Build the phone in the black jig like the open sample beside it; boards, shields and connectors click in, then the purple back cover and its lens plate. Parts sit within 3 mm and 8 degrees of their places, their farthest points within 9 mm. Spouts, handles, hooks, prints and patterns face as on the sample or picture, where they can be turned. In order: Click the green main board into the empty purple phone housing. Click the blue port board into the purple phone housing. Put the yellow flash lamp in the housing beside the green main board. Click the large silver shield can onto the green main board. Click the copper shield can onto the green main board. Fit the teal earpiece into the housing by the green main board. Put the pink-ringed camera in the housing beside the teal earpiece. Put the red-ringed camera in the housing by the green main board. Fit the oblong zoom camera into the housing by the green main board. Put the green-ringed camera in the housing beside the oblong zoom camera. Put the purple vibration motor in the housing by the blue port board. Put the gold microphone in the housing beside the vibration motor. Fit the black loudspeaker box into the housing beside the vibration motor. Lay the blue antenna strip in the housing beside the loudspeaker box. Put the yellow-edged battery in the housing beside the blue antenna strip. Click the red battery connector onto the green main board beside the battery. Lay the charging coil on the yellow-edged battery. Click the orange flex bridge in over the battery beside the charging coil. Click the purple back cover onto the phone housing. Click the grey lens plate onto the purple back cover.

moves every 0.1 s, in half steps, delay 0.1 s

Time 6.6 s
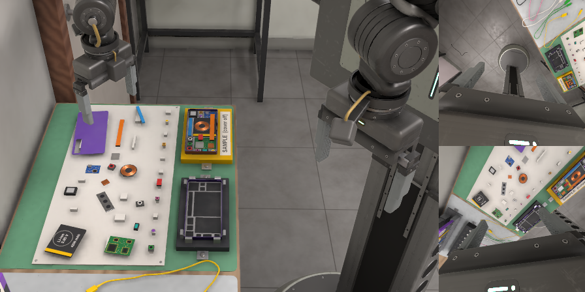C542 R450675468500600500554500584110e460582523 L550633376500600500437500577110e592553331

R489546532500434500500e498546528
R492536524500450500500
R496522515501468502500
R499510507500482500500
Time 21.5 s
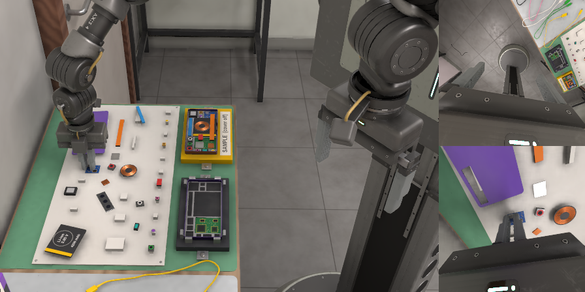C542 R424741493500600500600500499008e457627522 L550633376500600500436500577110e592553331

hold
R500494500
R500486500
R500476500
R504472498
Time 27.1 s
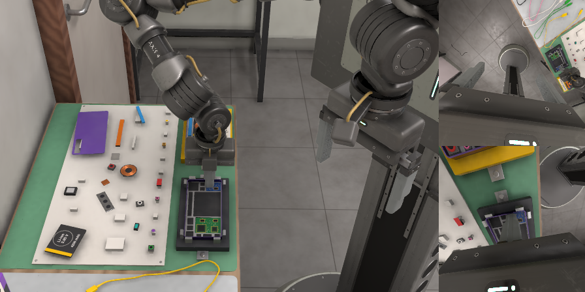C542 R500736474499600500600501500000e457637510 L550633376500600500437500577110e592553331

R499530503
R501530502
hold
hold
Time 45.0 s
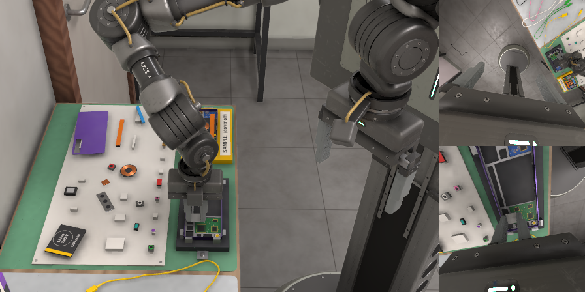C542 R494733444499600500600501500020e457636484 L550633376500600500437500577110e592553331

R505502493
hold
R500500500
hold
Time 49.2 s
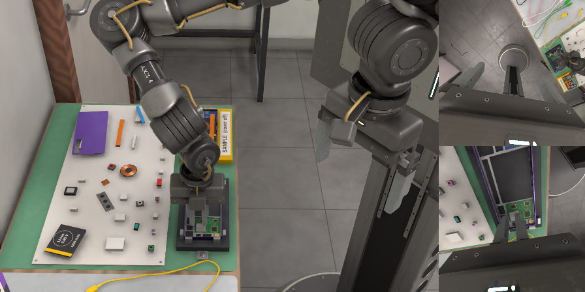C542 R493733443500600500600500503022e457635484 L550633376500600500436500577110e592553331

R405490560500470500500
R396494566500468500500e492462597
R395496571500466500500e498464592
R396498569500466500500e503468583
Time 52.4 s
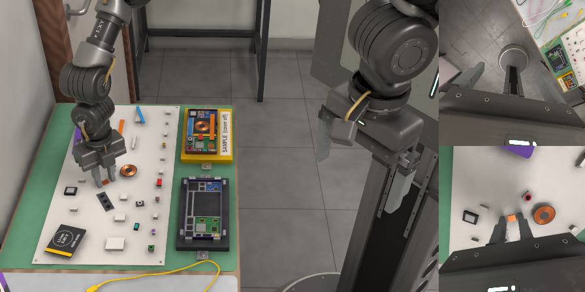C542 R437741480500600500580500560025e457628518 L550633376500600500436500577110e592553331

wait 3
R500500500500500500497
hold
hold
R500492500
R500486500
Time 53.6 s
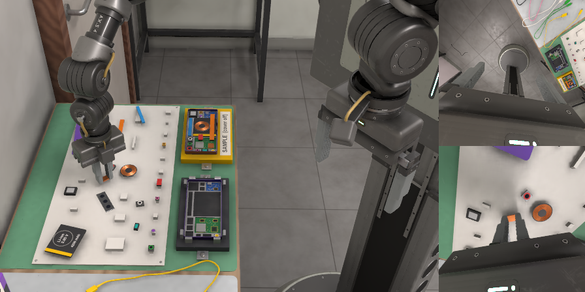C542 R437737480500600500580500560016e457625520 L550633376500600500437500577110e592553331

R557470466500476500500
R584474453499468498500e493486481
R603480438499460498500
R614486433500456500500
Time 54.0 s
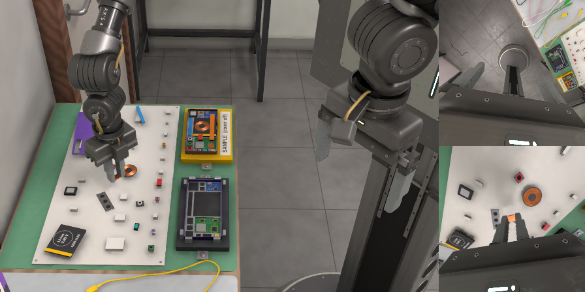C542 R447731474500600500570500571016e456622520 L550633376500600500436500577110e592553331

R621494428500452500500
R621498430502452499500e489516410
R621504428501452497500e494520392
R620506431500452500500e500524382
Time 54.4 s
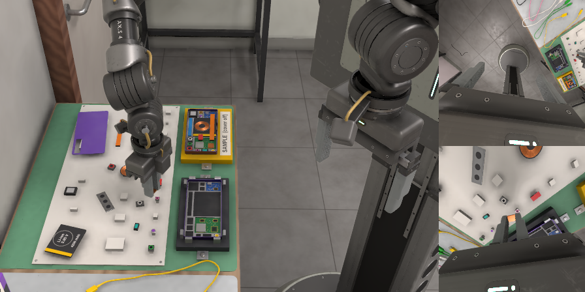C542 R471729460500600500544500590016e454624507 L550633376500600500436500577110e592553331

R611510435500456500500
R603512441500460500500
R585514450499468498500
R565514464499474498500
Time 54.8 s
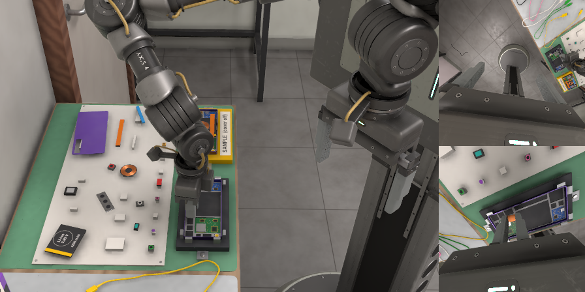C542 R493731447500600500514500599016e456630483 L550633376500600500436500577110e592553331

R540510476500484500500
R521506488500492500500
R507502496
R502500499
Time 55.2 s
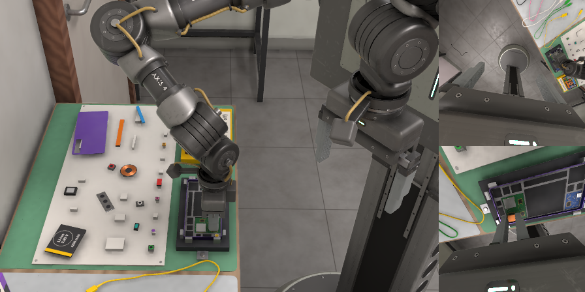C542 R503733441500600500501500600016e459634472 L550633376500600500437500577110e592553331

hold
hold
hold
R500506500
R500512500
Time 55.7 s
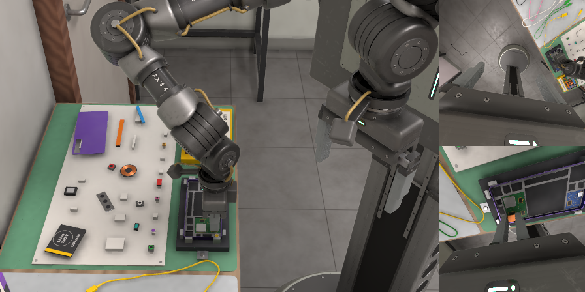C542 R503733441500600500501500600016e459634472 L550633376500600500437500577110e592553331

R501514502
R501512502
R501508502
R500504500500498500505
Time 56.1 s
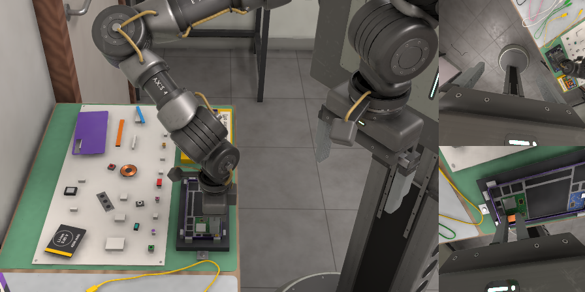C542 R503736441500600500501500600016e459636472 L550633376500600500436500577110e592553331

hold
R500500500500500500500
R500500500
hold
R500494500
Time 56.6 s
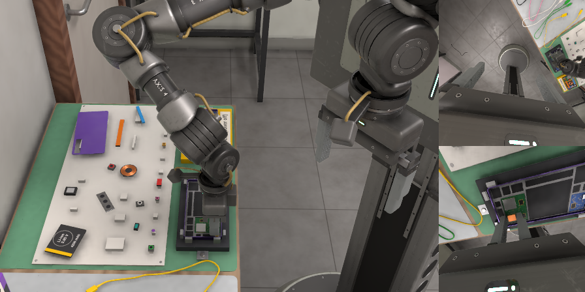C542 R503736441500600500500500600021e460636472 L550633376500600500436500577110e592553331

R500490500500500500479
hold
hold
hold
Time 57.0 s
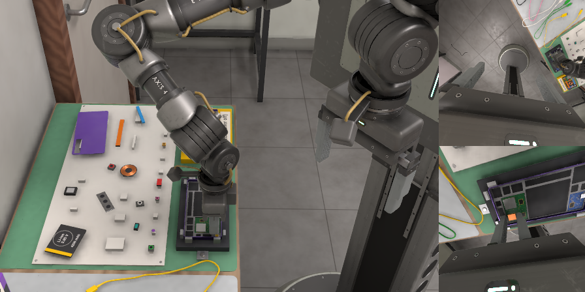C542 R503735441500600500501500600015e459635472 L550633376500600500436500577110e592553331

hold
hold
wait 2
R500504500
R500506500
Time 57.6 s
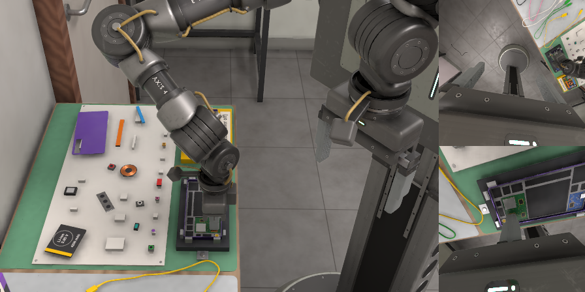C542 R503735441500600500500500600000e459635472 L550633376500600500437500577110e592553331

R500510500
R500510500e503502496
R500510500
R500514500
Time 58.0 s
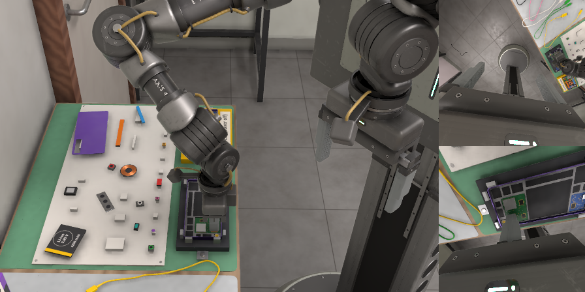C542 R503736441500600500500500600000e460636472 L550633376500600500436500577110e592553331

hold
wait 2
R500520500
R500524500
R501530502
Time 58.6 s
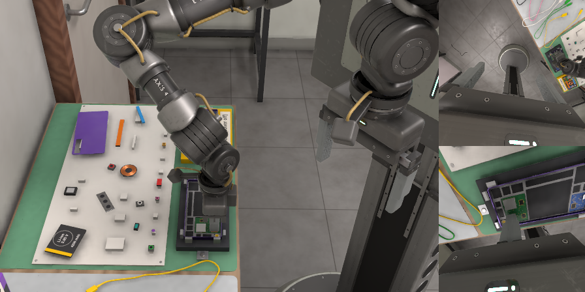C542 R503737441500600500500500600000e460636472 L550633376500600500437500577110e592553331

R501532502
R500532500
hold
R500532500
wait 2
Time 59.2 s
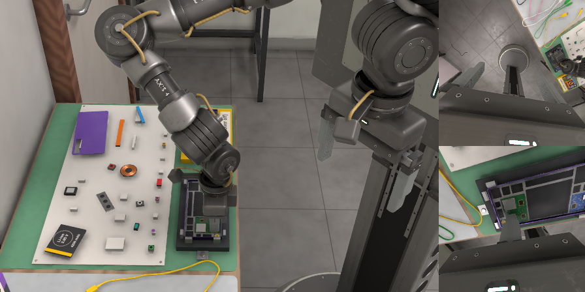C542 R503737441499600500500500600000e460636472 L551633377500600500437500577110e592553331

R500522500
R500512500
R500496500
R498482501499500498526
R485472501500502500500
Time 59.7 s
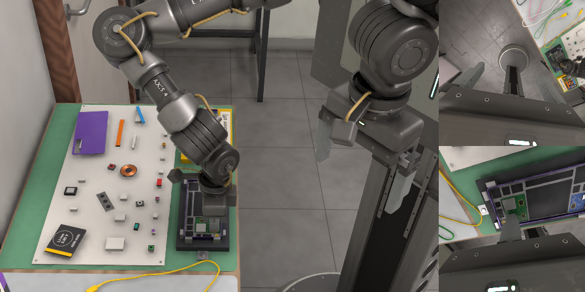C542 R503736441500600500500500600000e460636472 L550633376500600500436500577110e592553331

R469472504
R441480507500504500500
R413486509500506500500
R389494510500510500500e481464565
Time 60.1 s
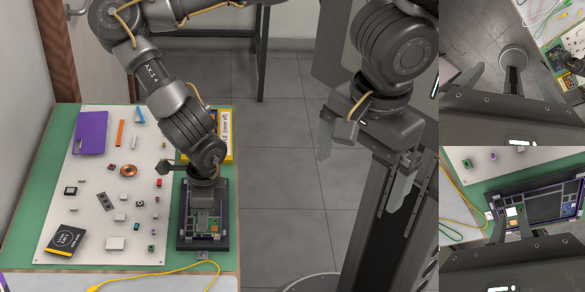C542 R495731442500600500502500600026e457631476 L550633376500600500436500577110e592553331

R381500511500510500500
R384508512500508500500
R393512510500508500500
R410514508498508501500
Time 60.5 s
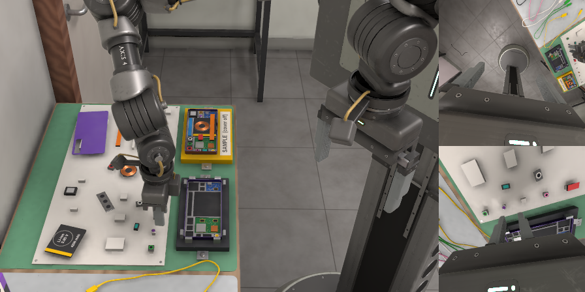C542 R471732444500600500509500600026e454625489 L550633376500600500437500577110e592553331

R430514507
R457512503500502500500
R477506502
R491502500501502502500
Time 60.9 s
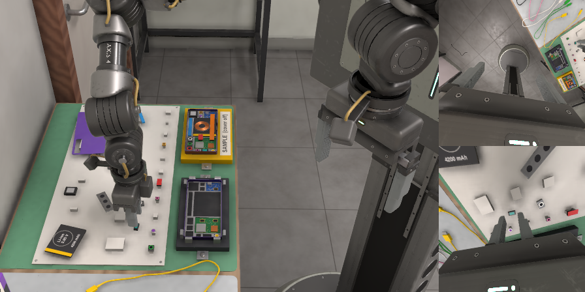C542 R459734445501600500512500599026e454625493 L550633376500600500436500577110e592553331

hold
hold
hold
hold
R500508500
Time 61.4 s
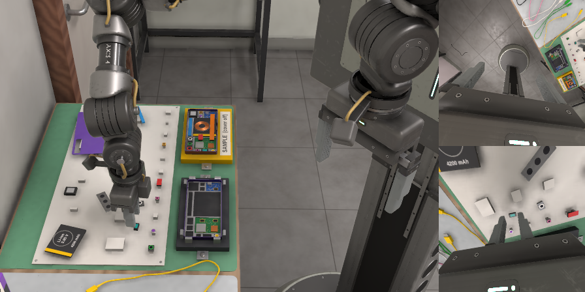C542 R458734445500600500513500599026e454626492 L550633376500600500437500577110e592553331

R502514499
R502522499
R502524499
R502524499
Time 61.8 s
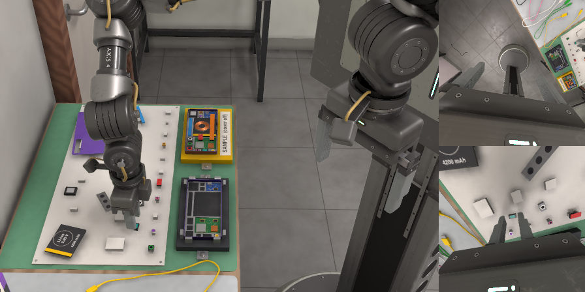C542 R458737445500600500513500599026e454627492 L550633376500600500437500577110e592553331

R500518500
R500510500
hold
hold
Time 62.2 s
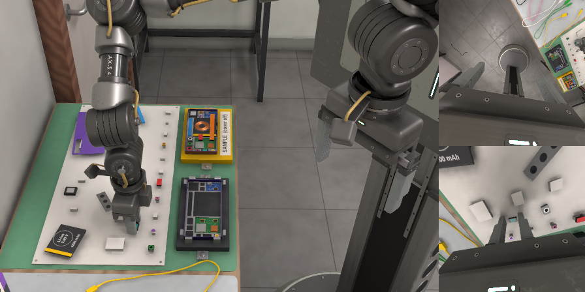C542 R458741445500600500512500599026e455630491 L550633376500600500437500577110e592553331

R500500500500500500489
hold
hold
hold
hold
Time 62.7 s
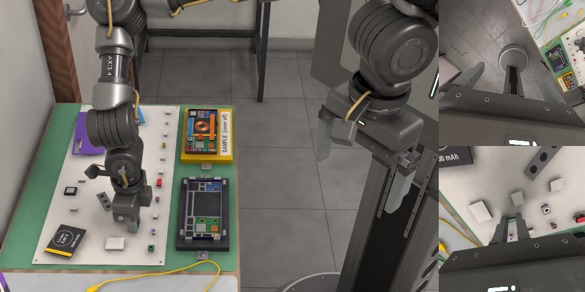C542 R458741445500600500512500599017e455630491 L550633376500600500436500577110e592553331

hold
R500494500500500500497
R500486500
R500478500e495480504
R503472501500502500500e495478504
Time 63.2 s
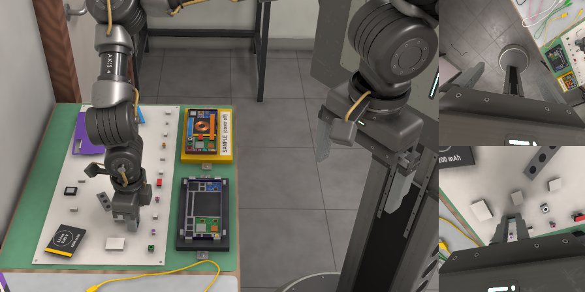C542 R458739445500600500512500599017e455629491 L550633376500600500437500577110e592553331

R511468499500512500500e495476504
R524466495500524500500e497486508
R544470490500544500500e498492501
R563474487500562500500
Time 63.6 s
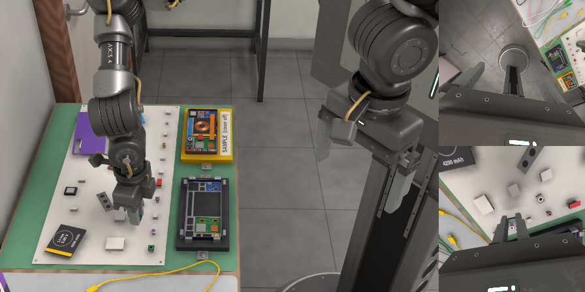C542 R461733445500600500524500597017e454625492 L550633376500600500436500577110e592553331

R577480485500578500500
R585488483499586498500
R590498483499590498500
R590504483502590499500e509528455
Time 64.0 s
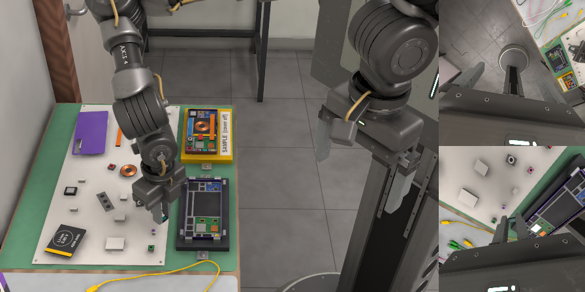C542 R477729441500600499571501570017e454627490 L550633376500600500436500577110e592553331

R585510483502586499500e514530446
R577514485500580500500e515532453
R564514489500566500500
R549514492499550498500
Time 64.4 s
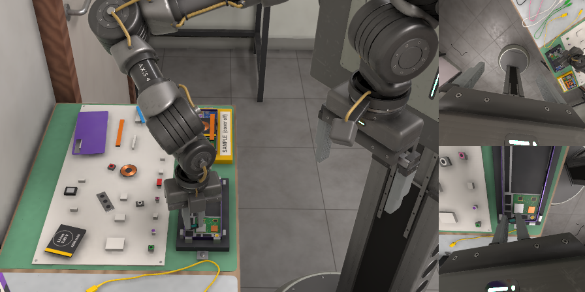C542 R494731438500600500598500520017e457634480 L550633376500600500436500577110e592553331

R529510495499532498500
R515506499500518500500
R506502499
hold
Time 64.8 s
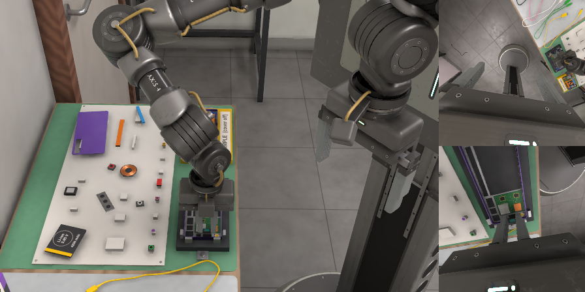C542 R499733437500600500600500500017e459638476 L550633376500600500437500577110e592553331

hold
hold
hold
R500506500
R499512498
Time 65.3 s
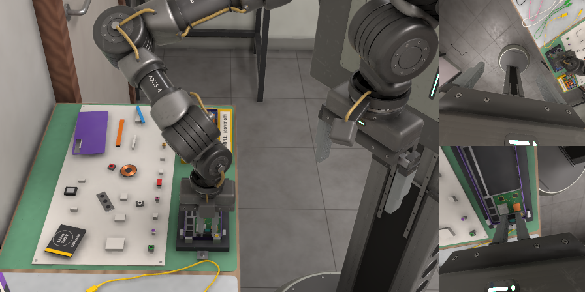C542 R499733437500600500600500500017e459638476 L550633376500600500437500577110e592553331

R499516498
R500516500
hold
R500504500
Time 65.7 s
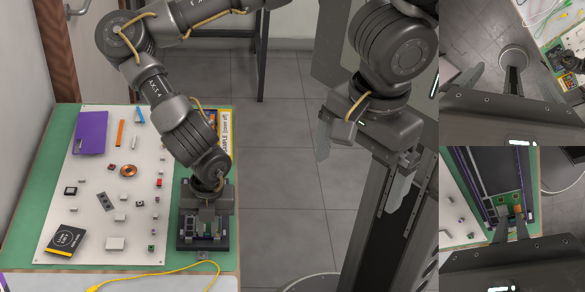C542 R499736437500600500600500500017e460640476 L550633376500600500436500577110e592553331

hold
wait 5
R499500503
hold
hold
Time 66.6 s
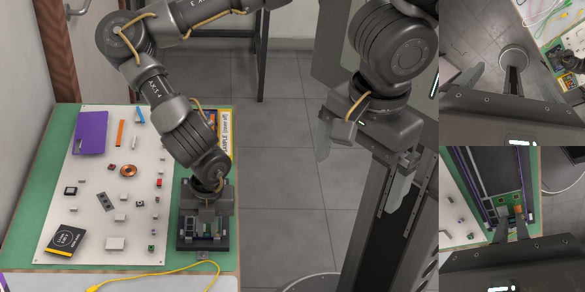C542 R499736437500600500600500500017e460641476 L550633376500600500436500577110e592553331

hold
R500500500500500500505
hold
hold
hold
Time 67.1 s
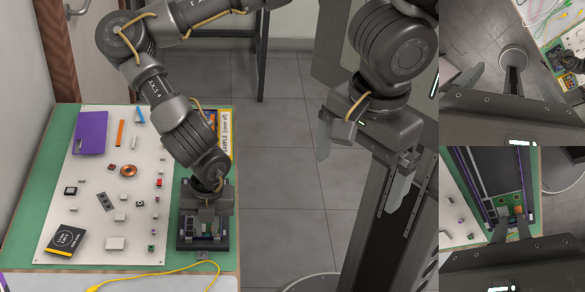C542 R499736437500600500600500500022e460641476 L550633376500600500436500577110e592553331

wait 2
R500492500
R498482501500500500496
R491478509
R479480521500502500500
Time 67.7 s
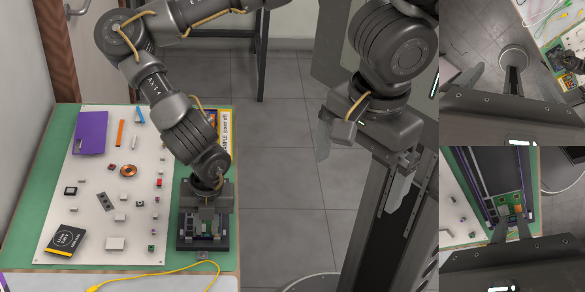C542 R499734438500600500600500500019e460640476 L550633376500600500437500577110e592553331

R461482539500504500500
R442484555500504500500e479470579
R429492568500504500500e481468598
R423498575500504500500
